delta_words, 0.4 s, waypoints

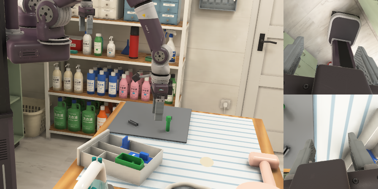R 87 472 1195, 0 100 -1, 7 -1 -100, 62. L -280 279 1840, 0 100 0, 50 0 -87, 94. Base. Camera 601, 2 32 95, 100 -6 0

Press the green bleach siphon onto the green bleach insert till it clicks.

R right 41 down 6 away 114 tipaway 1 ccw 15 open 3 L away 1 tipaway 0 B500500500
